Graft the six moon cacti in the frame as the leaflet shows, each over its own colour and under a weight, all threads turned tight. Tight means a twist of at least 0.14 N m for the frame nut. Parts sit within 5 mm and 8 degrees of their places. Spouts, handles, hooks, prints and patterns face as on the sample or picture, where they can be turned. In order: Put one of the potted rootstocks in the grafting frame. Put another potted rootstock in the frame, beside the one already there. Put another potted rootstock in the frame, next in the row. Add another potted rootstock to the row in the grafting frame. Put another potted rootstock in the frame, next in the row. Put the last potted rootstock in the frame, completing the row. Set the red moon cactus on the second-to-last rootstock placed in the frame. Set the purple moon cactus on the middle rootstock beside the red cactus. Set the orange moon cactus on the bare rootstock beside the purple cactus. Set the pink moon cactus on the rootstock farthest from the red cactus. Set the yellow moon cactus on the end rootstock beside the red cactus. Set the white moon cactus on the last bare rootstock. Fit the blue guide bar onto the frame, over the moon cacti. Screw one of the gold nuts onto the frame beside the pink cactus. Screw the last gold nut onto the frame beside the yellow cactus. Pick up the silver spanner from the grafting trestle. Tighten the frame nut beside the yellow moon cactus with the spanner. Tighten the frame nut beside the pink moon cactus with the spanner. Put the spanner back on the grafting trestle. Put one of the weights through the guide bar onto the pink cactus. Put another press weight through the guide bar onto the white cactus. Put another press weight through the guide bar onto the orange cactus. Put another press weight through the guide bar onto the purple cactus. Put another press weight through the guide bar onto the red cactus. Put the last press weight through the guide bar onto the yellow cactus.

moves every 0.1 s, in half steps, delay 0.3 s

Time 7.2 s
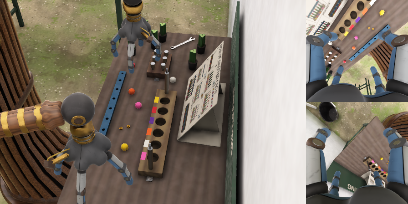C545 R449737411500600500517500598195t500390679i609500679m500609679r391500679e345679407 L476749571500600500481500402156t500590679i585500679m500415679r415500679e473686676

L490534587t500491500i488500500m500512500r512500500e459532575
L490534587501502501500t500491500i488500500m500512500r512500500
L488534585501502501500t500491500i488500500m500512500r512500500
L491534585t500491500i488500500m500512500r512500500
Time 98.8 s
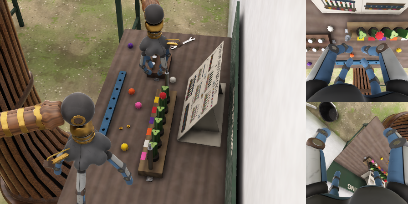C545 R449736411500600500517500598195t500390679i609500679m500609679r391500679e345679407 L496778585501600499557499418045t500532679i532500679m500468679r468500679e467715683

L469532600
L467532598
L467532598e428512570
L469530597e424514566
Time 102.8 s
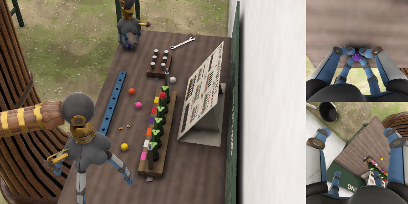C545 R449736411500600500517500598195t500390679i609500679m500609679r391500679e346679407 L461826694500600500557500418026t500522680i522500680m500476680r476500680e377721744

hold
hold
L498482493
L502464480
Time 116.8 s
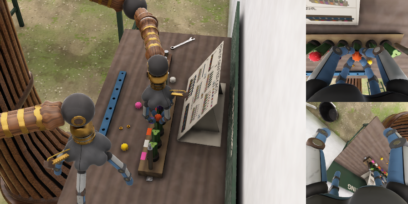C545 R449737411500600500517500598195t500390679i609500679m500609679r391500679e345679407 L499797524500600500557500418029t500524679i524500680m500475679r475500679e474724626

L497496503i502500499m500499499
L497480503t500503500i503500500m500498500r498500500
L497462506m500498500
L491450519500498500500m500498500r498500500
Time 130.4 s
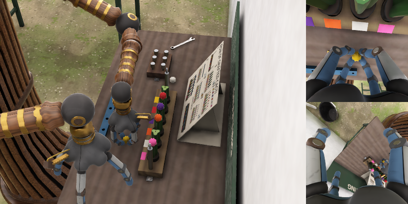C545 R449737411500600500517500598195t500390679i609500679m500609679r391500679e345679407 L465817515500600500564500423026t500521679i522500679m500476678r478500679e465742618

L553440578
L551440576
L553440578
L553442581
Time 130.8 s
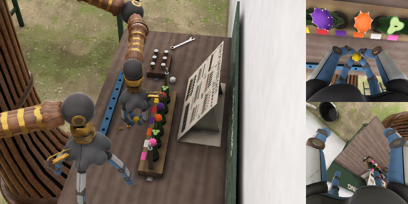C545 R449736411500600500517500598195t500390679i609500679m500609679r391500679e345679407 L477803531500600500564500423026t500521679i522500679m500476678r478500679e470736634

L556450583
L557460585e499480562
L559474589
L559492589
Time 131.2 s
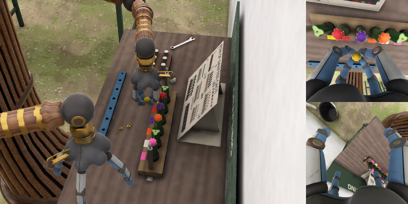C545 R449737411500600500517500598195t500390679i609500679m500609679r391500679e345679407 L488791548500600500564500423026t500521679i522500679m500476678r478500679e472729650

L557504585
L543514565
L528514543
L513510521
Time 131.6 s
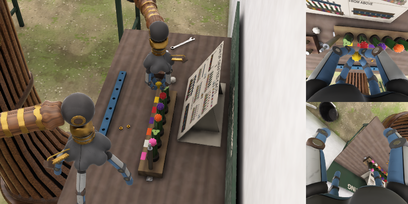C545 R449737411500600500517500598195t500390679i609500679m500609679r391500679e345679407 L502787567500600500564500423026t500521679i522500679m500476678r478500679e470725665

L502502507
hold
hold
L497514503
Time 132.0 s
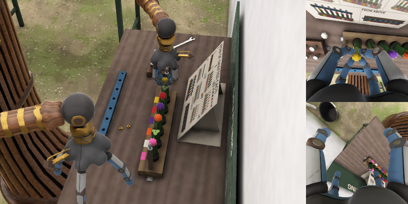C545 R449737411500600500517500598195t500390679i609500679m500609679r391500679e345679407 L507790575499600500564501423026t500521679i522500679m500476678r478500679e468725672

L497526503
L497526503
L499520501
L499518501e496516493
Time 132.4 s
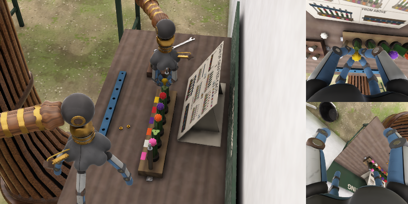C545 R449737411500600500517500598195t500390679i609500679m500609679r391500679e345679407 L507792575500600500564501423026t500521679i522500679m500476678r478500679e468726672

L499514501
L497512503
hold
hold
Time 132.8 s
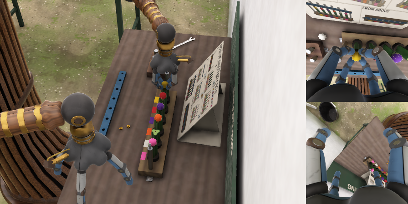C545 R449737411500600500517500598195t500390679i609500679m500609679r391500679e345679407 L507796575500600500564500423025t500521679i522500679m500476678r478500679e467729671

hold
L497502503t500496498i495500498m500505498r505501498
L497498503t500499499i498500499m500502499r502500499
Lt500501500i501500500m500499500r499500500
Lt500501500i501500500m500499500r499500500
Lt500502500i502500500m500498500r498500500
Lt500502500i502500500m500497500r498500500
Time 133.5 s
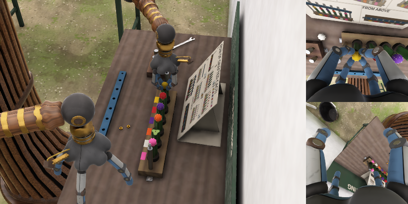C545 R449737411500600500517500598195t500390679i609500679m500609679r391500679e345679407 L507796575500600500564500423027t500522679i523500679m500475678r477500679e467729671

Lt500507500i506500500m500494500r494500500
Li505500500m500495500r495500500
Lm500498501
L499496501t500502500i502500500r498500500
L497482503t500503500i503500500m500499500r497500500
L499462504
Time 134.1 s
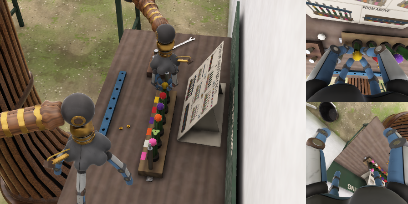C545 R449737411500600500517500598195t500390679i609500679m500609679r391500679e345679407 L507796575500600500564501423040t500529679i529500679m500469678r471500679e467729671

L502436513500504500500m500498500
L505418527500510500500
L511422546500520500500
L514440566500530500500e494468541
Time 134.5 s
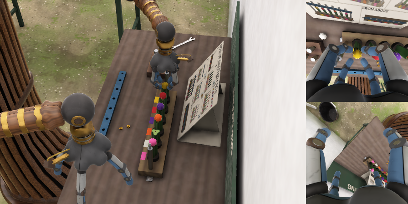C545 R449737411500600500517500598195t500390679i609500679m500609679r391500679e345679407 L507793575500600500564500424043t500532679i531500679m500469679r469500679e467727672

L517468575499534501500
L518498577499534501500
L517530575501532501500
L516554567501530501500
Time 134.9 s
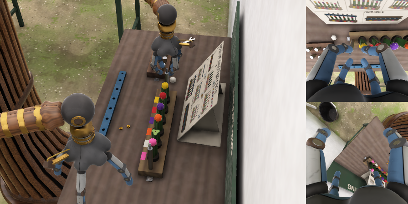C545 R449737411500600500517500598195t500390679i609500679m500609679r391500679e345679407 L510776586500600500550500413045t500532679i532500679m500468679r468500679e466718683

L514572560500526500500
L513584556499522499500
L511586552501522499500e474538519
L511584552501524499500
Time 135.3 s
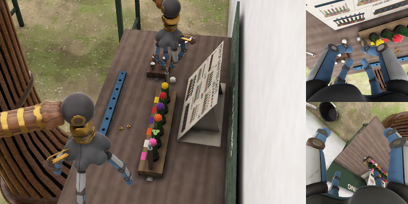C545 R449737411500600500517500598195t500390679i609500679m500609679r391500679e345679407 L514782600499600500530500404045t500532679i532500679m500468679r468500679e462718690

L510586551500522500500
L510580545499520499500
L507562534500514497500
L503540523501508499500
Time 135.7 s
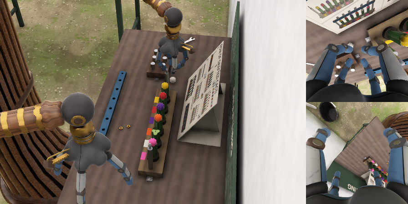C545 R449737411500600500517500598195t500390679i609500679m500609679r391500679e345679407 L517801611499600501512501401045t500532679i532500679m500468679r468500679e456726696

L499518510
L499504504
L499498501499500499500
hold
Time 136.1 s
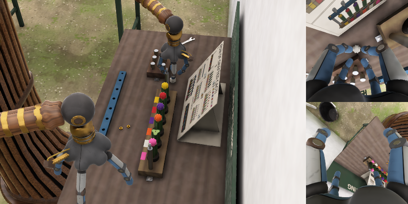C545 R449737411500600500517500598195t500390679i609500679m500609679r391500679e345679407 L519816619499600501500501400045t500532679i532500679m500468679r468500679e452730698

L499502501
L499520501
L497540503
L497546503
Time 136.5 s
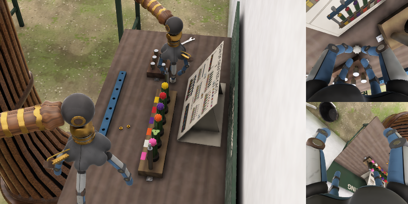C545 R449737411500600500517500598195t500390679i609500679m500609679r391500679e345679407 L519816619500600500500500400045t500532679i532500679m500468679r468500679e452730698

L497542503e497526486
L499524501
hold
hold
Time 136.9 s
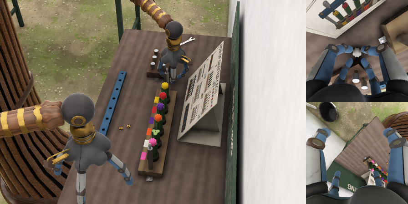C545 R449737411500600500517500598195t500390679i609500679m500609679r391500679e345679407 L518823619500600500500500400045t500532679i532500679m500468679r468500679e452733697

Lt500496500i497500500m500503500r503500500
Lt500494500i495500500m500505500r505500500
Lt500494500i495500500m500505500r505500500
Lt500494500i495500500m500506500r505500500
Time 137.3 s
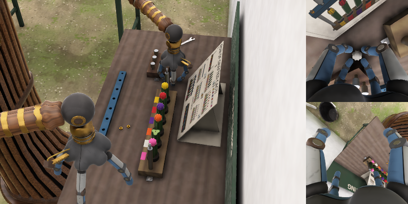C545 R449737411500600500517500598195t500390679i609500679m500609679r391500679e345679407 L519827619500600500500500400045t500532679i532500679m500468679r468500679e451736696

Lt500494500i495500500m500506500r505500500
Lt500494500i495500500m500506500r505500500
Lt500494500i495500500m500506500r506500500
Lt500499499i494500500m500501499r506500500
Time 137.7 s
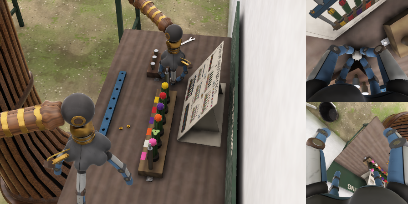C545 R449737411500600500517500598195t500390679i609500679m500609679r391500679e345679407 L519826619500600500500500400033t500525679i527500679m500473679r473500679e451736696

Lt500496498i497500498m500505497r503500498
Lt500493496i492500496m500510495r507500496
Lt500492496i492500495m500511495r508500495
hold
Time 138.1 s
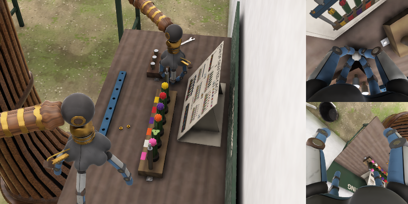C545 R449737411500600500517500598195t500390679i609500679m500609679r391500679e345679407 L519826619500600500500500400027t500522680i523500680m500475680r478500680e451736696

hold
L499480499
L500456492
L505428477500498500500
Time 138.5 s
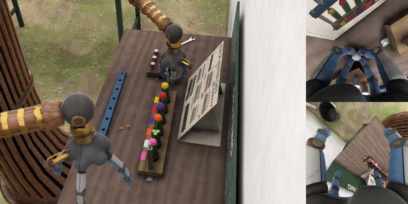C545 R449737411500600500517500598195t500390679i609500679m500609679r391500679e345679407 L519826619500600500500500400025t500521679i523500679m500476679r478500679e451736696

L506410462500496500500
L509402450500494500500e537462469
L508404445500494500500e540464461
L508404445500494500500e540462458
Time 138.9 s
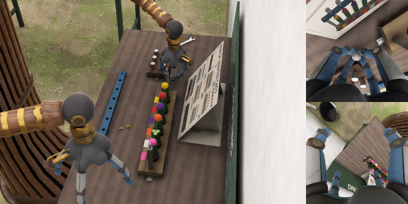C545 R449737411500600500517500598195t500390679i609500679m500609679r391500679e345679407 L519818616500600500501500400025t500521679i523500679m500476679r478500679e453731696

L507404443499494501500
L505408439499494501500
L504418432500492500500
L502448414500490500500
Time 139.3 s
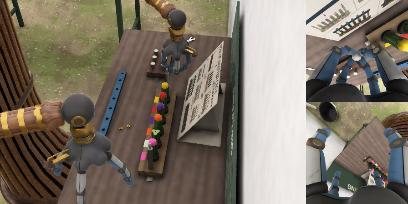C545 R449737411500600500517500598195t500390679i609500679m500609679r391500679e345679407 L521796604501600500506500400025t500521679i523500679m500476679r478500679e461723690

L499478400500490500500
L493500391500488500500
L490508391500488500500e526508400
L483510393499488499500e519512405
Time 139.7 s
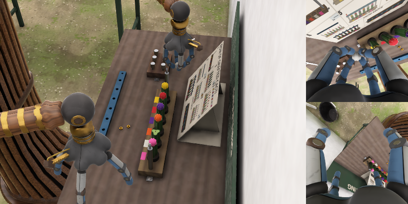C545 R449736411500600500517500598195t500390679i609500679m500609679r391500679e345679407 L523780588500600500512500401025t500521679i523500679m500476679r478500679e469714678

L476510395499488499500e515508406
L470510395499488499500e510506405
L466510396499488499500e506506406
L459510398499488499500e502508408
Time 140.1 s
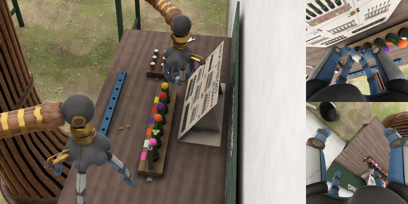C545 R449737411500600500517500598195t500390679i609500679m500609679r391500679e345679407 L521781563499600501521501402025t500521679i523500679m500476679r478500679e475714657

L454510401499488499500e498508410
L451510404499488499500e493506411
L447510405499488499500e491504411
L441512408499490499500e486508413
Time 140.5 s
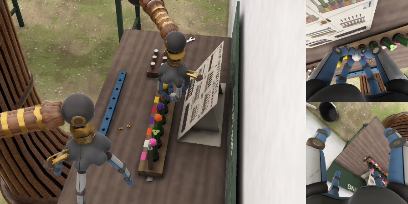C545 R449737411500600500517500598195t500390679i609500679m500609679r391500679e345679407 L514783540499600501530501405025t500521679i523500679m500476679r478500679e477715637

L443512415499490499500e482512417
L453514436499492499500e483512437
L468514461499494499500e488508458
L483510483
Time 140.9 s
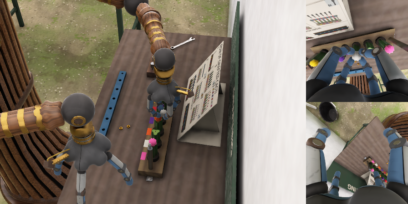C545 R449737411500600500517500598195t500390679i609500679m500609679r391500679e345679407 L503786518500600501538501408025t500521679i523500679m500476679r478500679e475717619

hold
hold
Lt500494498i492500496
L497500503
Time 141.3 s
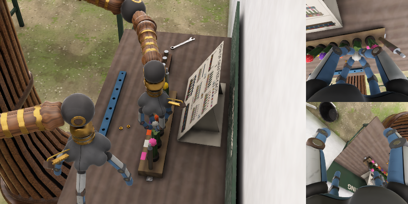C545 R449737411500600500517500598195t500390679i609500679m500609679r391500679e345679407 L496789508500600501543501410025t500521679i523500679m500476679r478500679e473718610

L497512503
L497524503
L497526503
L500520503
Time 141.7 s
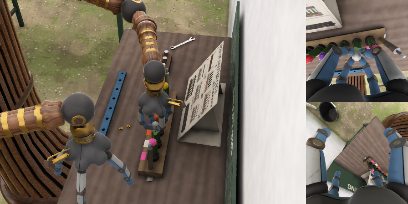C545 R449737411500600500517500598195t500390679i609500679m500609679r391500679e345679407 L496790508500600500543500410025t500521680i523500679m500476679r478500679e473718610

L500514503
L497512503
hold
L497510503
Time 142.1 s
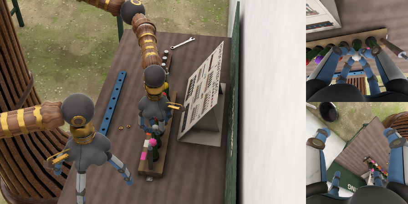C545 R449737411500600500517500598195t500390679i609500679m500609679r391500679e345679407 L496795508500600500543500410025t500521680i523500679m500476679r478500679e472721610

hold
hold
L496502504t500495497i494500497m501507497r506499497
L496500504t500498499i498500499m500502499r502500499
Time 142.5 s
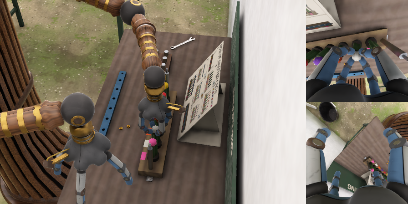C545 R449737411500600500517500598195t500390679i609500679m500609679r391500679e345679407 L496796508500600500543500410025t500521680i523500679m500477679r478500679e472721610

Lt500501500i501500500m500499500r499500500
Lt500501500i501500500m500499500r499500500
Lt500502500i502500500m500498500r498500500
Lt500502500i502500500m500498500r498500500
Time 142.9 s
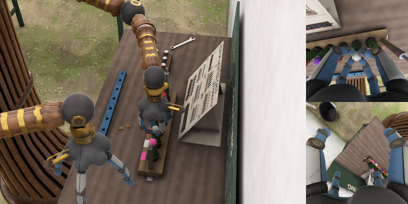C545 R449737411500600500517500598195t500390679i609500679m500609679r391500679e345679407 L496796508500600500543500410026t500521680i524500679m500476680r477500679e472721610

Lt500507500i506500500m500495500r494500500
Lt500508500i506500500m500495500r494500500
Lt500505499i503500500m500497499r496500500
Li501500500
L499494504t500501499i501500500m500499500r498500500
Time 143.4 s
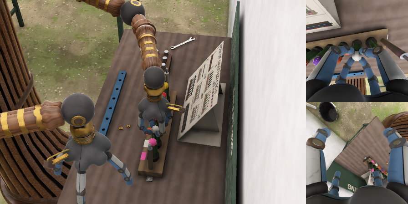C545 R449737411500600500517500598195t500390679i609500679m500609679r391500679e345679407 L496796508500600500543500410033t500525680i526500679m500473679r474500679e472721610

L499478504t500507500i507500500m500493500r493500500
L496460504t500512500i512500500m500488500r487500500
L488446516t500514500i514500500m500486500r486500500
L478446532500498500500t500509500
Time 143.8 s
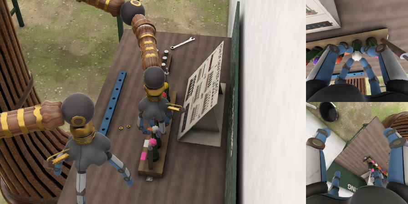C545 R449737411500600500517500598195t500390679i609500679m500609679r391500679e345679407 L496796508500600500543500410041t500530679i530500679m500470679r470500679e472721610

L460470556499496501500i506500500
L443498575500494503500
L436520585501494501500m500499500r499500500e498542575
L434532587501494501500
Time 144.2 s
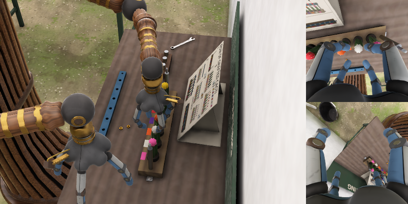C545 R449737411500600500517500598195t500390679i609500679m500609679r391500679e345679407 L493786511501600500543500410069t500545679i543500679m500457679r457500679e474717614

L436538585501494501500
L437540584501494501500
L436542582501494501500
L437542584503494503500
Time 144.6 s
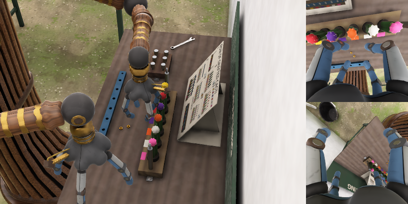C545 R449737411500600500517500598195t500390679i609500679m500609679r391500679e345679407 L480789528501600499547499412072t500546679i546500679m500455679r455500679e474725633

L437542584503494503500
L437542584501494501500
L437542584501494501500e464540573
L438542582501494501500
